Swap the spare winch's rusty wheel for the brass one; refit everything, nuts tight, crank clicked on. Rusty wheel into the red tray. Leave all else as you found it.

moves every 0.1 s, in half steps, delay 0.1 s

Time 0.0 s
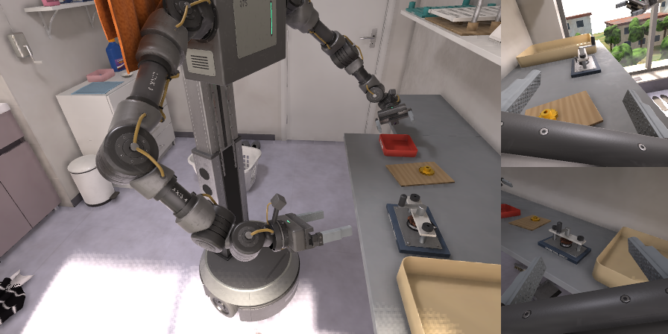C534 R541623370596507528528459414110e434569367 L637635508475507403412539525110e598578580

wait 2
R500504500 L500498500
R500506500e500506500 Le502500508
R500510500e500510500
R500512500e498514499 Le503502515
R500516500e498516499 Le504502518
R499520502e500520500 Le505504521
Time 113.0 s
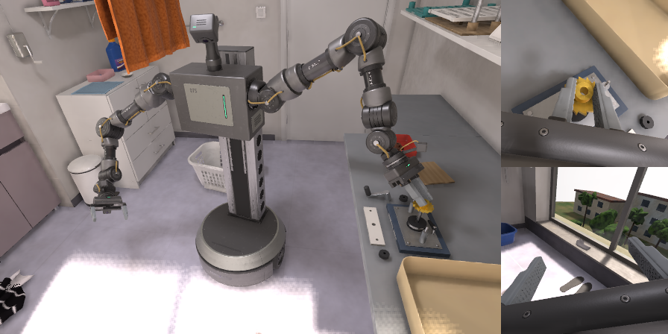C534 R339701466548507412422459454110e314647571 L617644404546561435419500442023e583545480

hold
L500506500
L499514502
L499522502
L500524500
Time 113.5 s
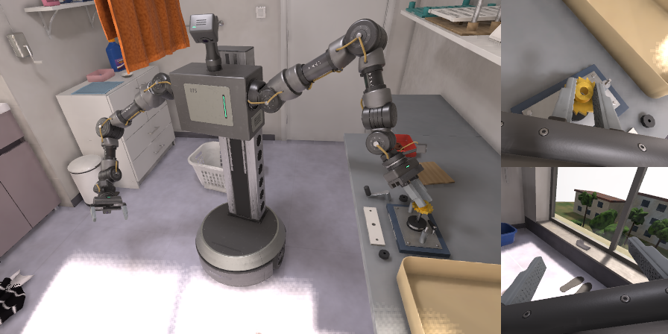C534 R339701466548507412422459454110e314647571 L617646404546561435418500442023e583545480

L500534500
L500542500
L499546502
L500542500
L499534502
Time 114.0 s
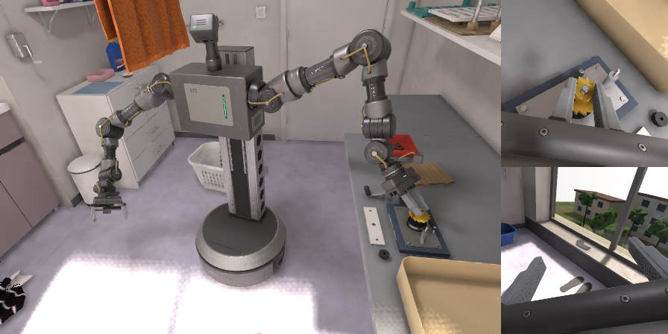C534 R339701466548507412422459454110e314647571 L617655404546561435418500442023e587552478

L499526502
hold
L500504500
hold
hold
L500504500500500500529
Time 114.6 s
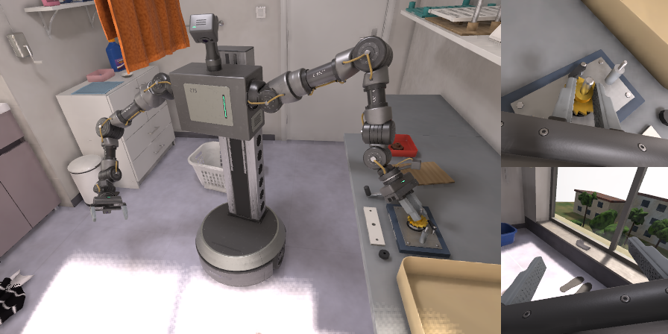C534 R339701466548507412422459454110e314647571 L617659404546561435418500442023e589557477

hold
hold
hold
hold
hold
L500490500
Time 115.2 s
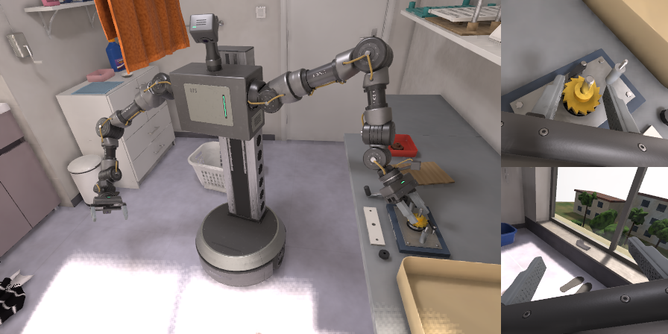C534 R339701466548507412422459454110e314647571 L617659404546561435418500442052e589557476

L500476500
L490460501502508501500
L470450504506526501500e479446523
L443454508508542502500e482446533
L415468513508554502500e490460535
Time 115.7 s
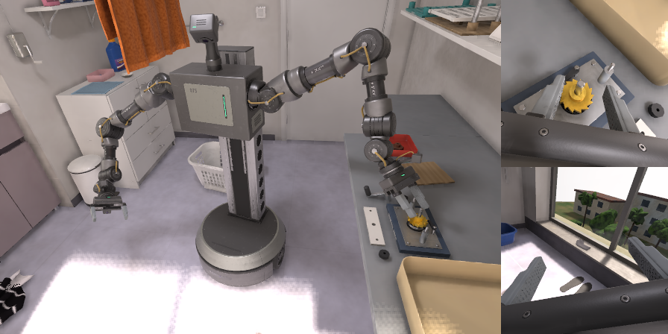C534 R339701466548507412422459454110e314647571 L614652405539562432413501450052e587551479

L399496518507560504500
L398516520505564503500
L412538516503560504500
L428554511498558504500
L448560508496548503500
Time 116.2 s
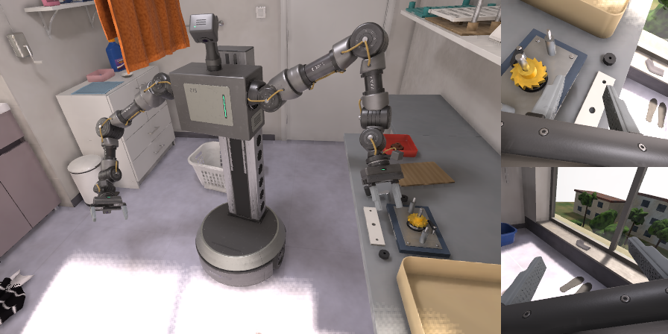C534 R339701466548507412422459454110e314647570 L592653409504566425400501495052e589548486

L465556506497538501500
L479540505497524501500
hold
L497504501500504500500
L500500500500502500500
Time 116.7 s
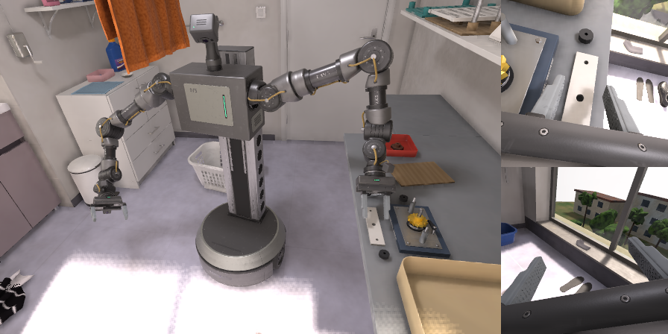C534 R339701466548507412422459454110e314647570 L586663410486564425402500519052e595560485

L500500500
hold
L500502500
L500516500
L501532503
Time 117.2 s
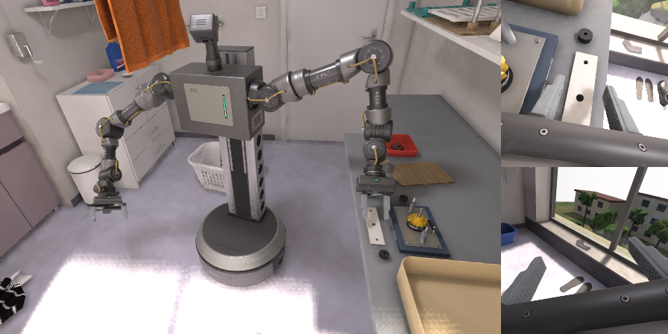C534 R339701466548507412422459454110e314647571 L586663410485564425402500519052e595560485

L502540501
L502536501
L500522500
hold
hold
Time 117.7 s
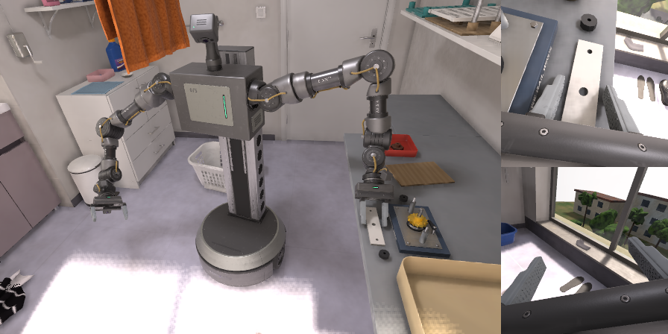C534 R340701466548507412422459454110e314647571 L586671410485564425402500519052e597567483

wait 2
L500500500500500500460
L500500500500500500460
L500500500500500500460
L500500500500500500460
hold
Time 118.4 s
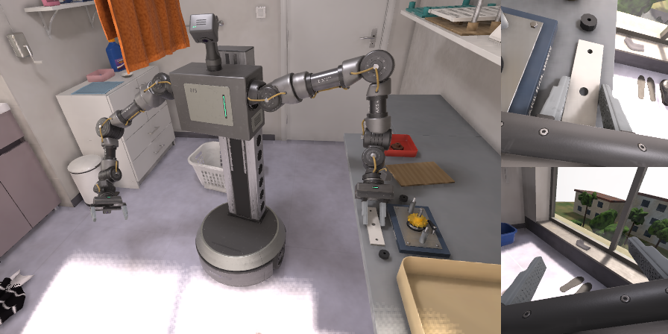C534 R339701466548507412422459454110e314647571 L586671410485564425402500519040e597567483

hold
L500494500
L500484500
L507468499
L520452497
L535434494
L546420491
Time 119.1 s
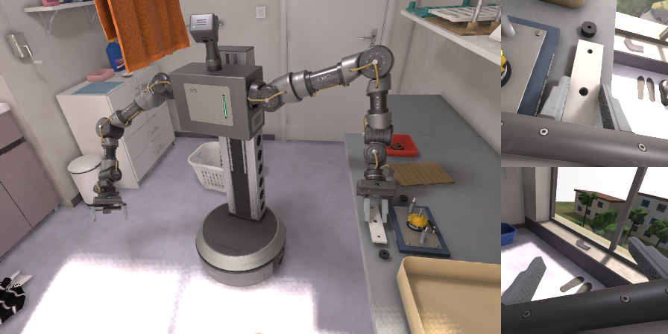C534 R339701466548507412422459454110e314647571 L588666410485564425402500519039e596563485

L559412489
L568416487
L581434485
L589460482e505506503
L584488484
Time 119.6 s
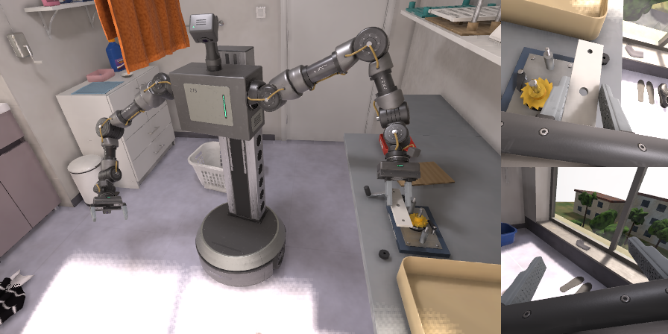C534 R339701466548507412422459454110e314647571 L602647407485564425402500520039e592552490

L568502487
L543504492
hold
hold
hold
